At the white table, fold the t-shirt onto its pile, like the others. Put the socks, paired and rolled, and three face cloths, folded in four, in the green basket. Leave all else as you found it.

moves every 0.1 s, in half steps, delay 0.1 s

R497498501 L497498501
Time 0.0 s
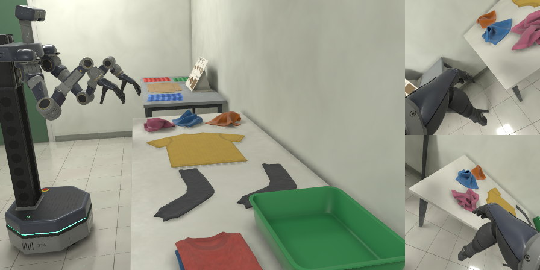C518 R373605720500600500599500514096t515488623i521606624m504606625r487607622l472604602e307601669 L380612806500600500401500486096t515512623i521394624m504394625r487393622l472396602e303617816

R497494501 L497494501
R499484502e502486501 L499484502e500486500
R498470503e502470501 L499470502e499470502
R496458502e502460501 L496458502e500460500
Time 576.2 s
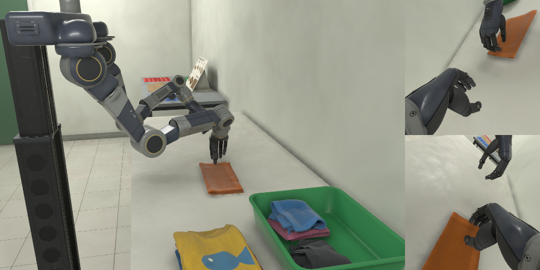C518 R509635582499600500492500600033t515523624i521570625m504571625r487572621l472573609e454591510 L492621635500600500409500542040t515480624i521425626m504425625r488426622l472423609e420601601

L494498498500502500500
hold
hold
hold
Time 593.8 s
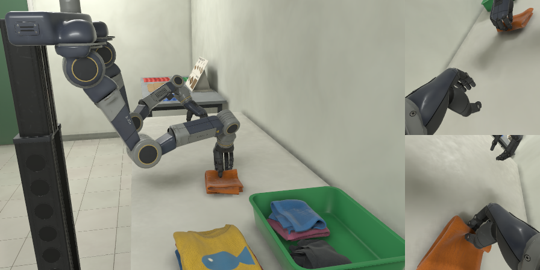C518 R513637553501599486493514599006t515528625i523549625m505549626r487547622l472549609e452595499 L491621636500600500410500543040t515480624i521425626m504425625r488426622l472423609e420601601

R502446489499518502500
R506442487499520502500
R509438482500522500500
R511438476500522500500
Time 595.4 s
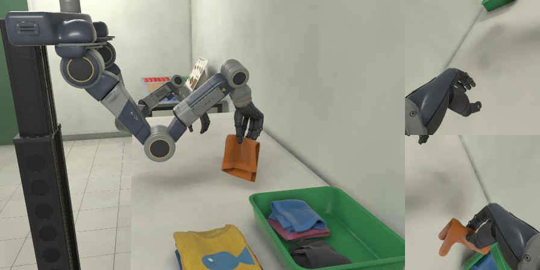C518 R530593519489599489562516577005t512528625i523548625m505550627r487547622l472549609e464587495 L490621636500600500410500543040t515480624i521425626m504425625r488426622l472423609e420601601

R533482426500528500500
R533488426499528502500
R533492429497528501500
R532494431498526499500
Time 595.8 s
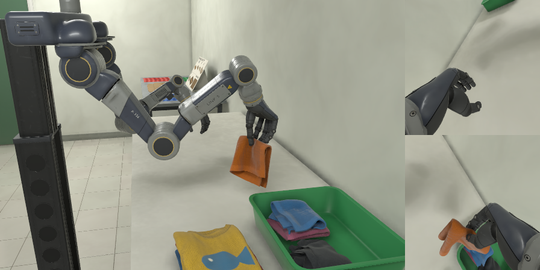C518 R539589500486599491579517559005t512529624i523548625m505550627r487547622l472549609e469584490 L490621636500600500410500543040t515480624i521425626m504425625r488426622l472423609e419601601

R531496432500526500500t505521494i497490496
R530500434500526500500
R529502436498524499500
R527502439498524499500
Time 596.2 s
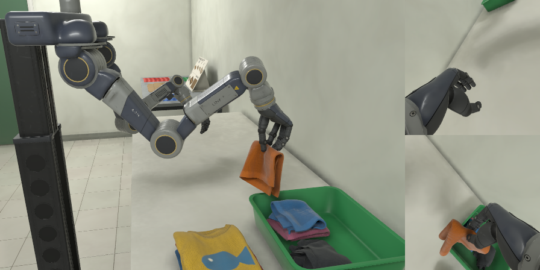C518 R546589485484599494589517542005t511528624i521547625m505550627r487547622l472549609e472581485 L490621636500600500410500543040t515480624i521425626m504425625r488426622l472423609e419601601

R525502442498522499500
R523506446498520499500
R522506450500518500500
R519506455500518500500
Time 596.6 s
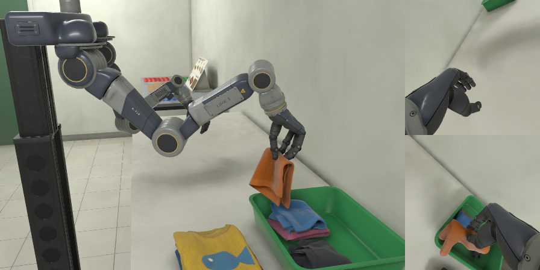C518 R552590473483599496595517527005t510528624i521547624m505550627r487547622l472549609e475578481 L490621636500600500410500543040t515480624i521425626m504425625r488426622l472423609e419601601

R517506461498516499500
R514506466498514499500
R506502480
hold
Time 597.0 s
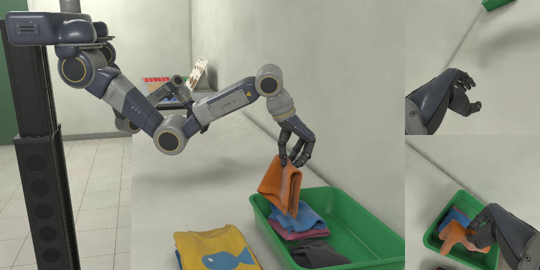C518 R556592465483598498597517516005t510528624i520547624m505550627r487547622l472549609e476575478 L491621635500600500410500543040t515480624i521425626m504425625r488426622l472423609e419601601

R497498501
hold
hold
hold
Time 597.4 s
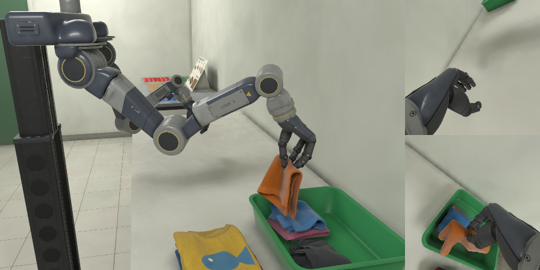C518 R556592464483599497597517516005t510528624i520547624m505550627r487547622l472549609e476575478 L490621636500600500410500543040t515480624i521425626m504425625r488426622l472423609e419601601

R499498502
hold
hold
hold
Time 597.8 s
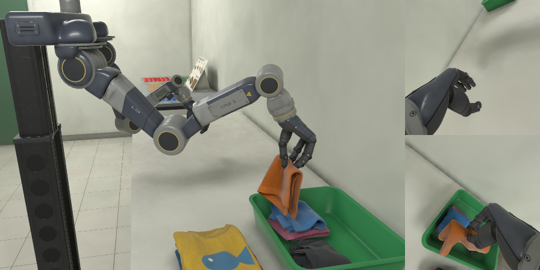C518 R556592465483599497597517516005t510528624i520547624m505550627r487547622l472549609e477575478 L490621635500600500410500543040t515480624i521425626m504425625r488426622l472423609e419601601

hold
hold
hold
hold
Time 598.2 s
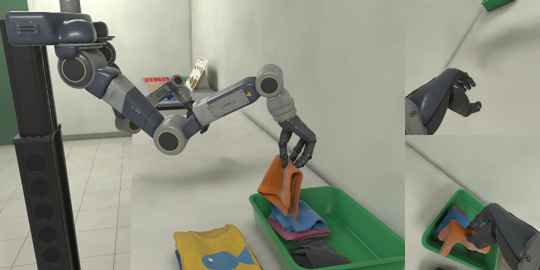C518 R556592465483599497597517516005t510528624i520547624m505550627r487547622l472549609e477575478 L490621635500600500410500543040t515480624i521425626m504425625r488426622l472423609e419601601

hold
hold
hold
hold
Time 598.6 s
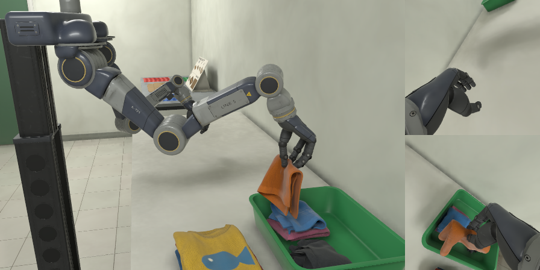C518 R556592465483599497597517516005t510528624i520547624m505550627r487547622l472549609e477575478 L490621635500600500410500543040t515480624i521425626m504425625r488426622l472423609e419601601

hold
hold
hold
hold
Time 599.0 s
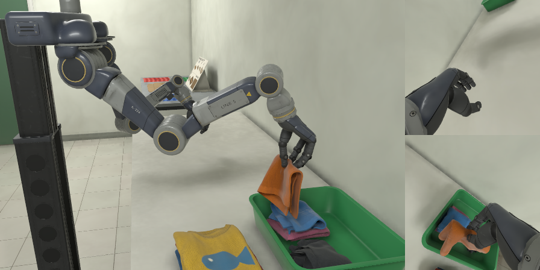C518 R556592465483599497597517516005t510528624i520547624m505550627r487547622l472549609e477575478 L490621635500600500410500543040t515480624i521425626m504425625r488426622l472423609e419601601

hold
hold
R498522503500500504500
R499546509497498508500
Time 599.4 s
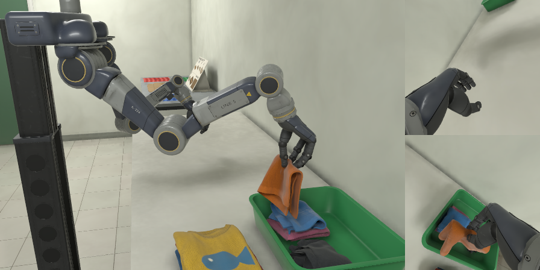C518 R556592465483598497597517516005t510528624i520547624m505550627r487547622l472549609e477575478 L490621635500600500410500543040t515480624i521425626m504425625r488426622l472423609e419601601

R501556510496498510500
R504554509499498509500
R509548508498500506500
R516540505500500504500
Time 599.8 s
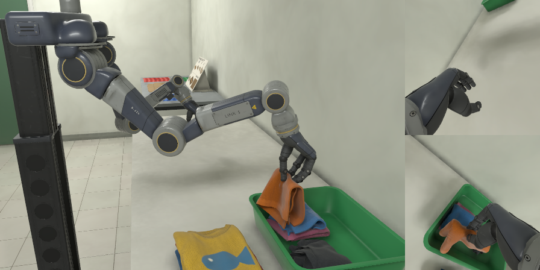C518 R557603467476597496595524517005t510528624i520546624m505550627r487547622l472549609e476577479 L491621636500600500410500543040t515480624i521425626m504425625r488426622l472423609e419601601

R519538503500500504500
R522538502
R530536505499500497500
R539536506500500493500
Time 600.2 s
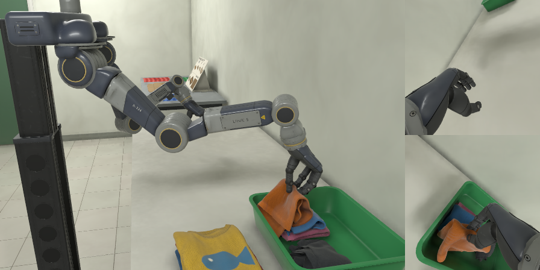C518 R562614468473596495595527517005t510528624i520546624m505550627r487547622l472549609e478574478 L491621635500600500410500543040t515480624i521425626m504425625r488426622l472423609e419601601

R543536506502500489500
R542536505502500489500
R537534505501500487500
R535530505502500482500
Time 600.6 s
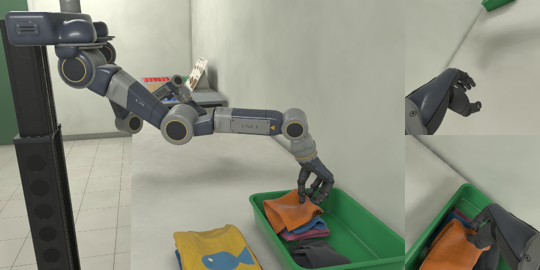C518 R571621469478597496596522518005t510528624i520547624m505550627r487547622l472549609e482568477 L491621636500600500410500543040t515480624i521425626m504425625r488426622l472423609e419601601

R533530504503500481500
R530528505505500482500
R517516504503502488500
hold
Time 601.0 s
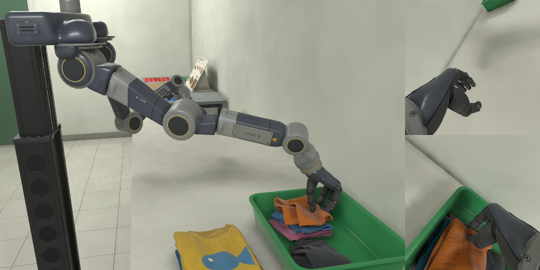C518 R580629470492600499598509518005t510529624i521547624m505550627r487547622l472549609e483564476 L490621635500600500410500543040t515480624i521425626m504425625r488426622l472423609e419601601

hold
hold
hold
hold
R494502501501498498500t506514496i500499499m499499497r500507501l498507501
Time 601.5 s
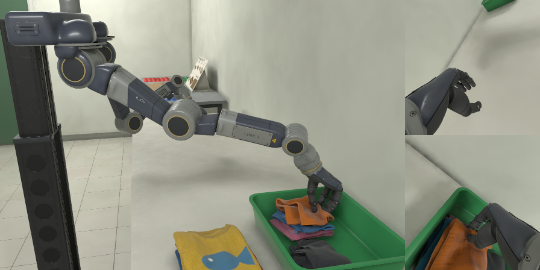C518 R580629470493600498598507517005t510529624i521547624m505550627r487547622l472549609e483564477 L490621636500600500410500543040t515480624i521425626m504425625r488426622l472423609e419601601

Rt505500499i501515502m499514499r499516501l498516501
R494500501501500498500t505491500i500525500m500523498r500524500l499523501
R494500501501500498500t505488501i500523500m501521500r501518499l502521499
R494500501501498498500t503488501i500516499m500513499l502513499
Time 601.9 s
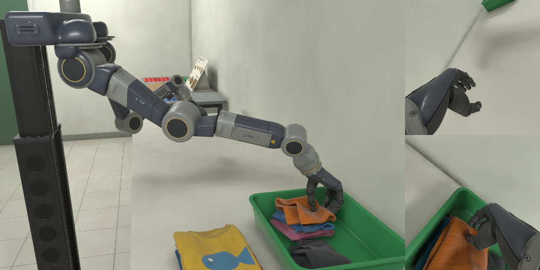C518 R581629470494600499598506518026t513525624i521566626m504568626r487567623l471568611e483566477 L490621635500600500410500543040t515480624i521425626m504425625r488426622l472423609e419601601

R494496501500500496500t503490501i500506500m500504500r501506499l501506499
R493492500500500496500t502492500i500501500r500504500
R494492501500500496500
R497492501500500496500t501497500
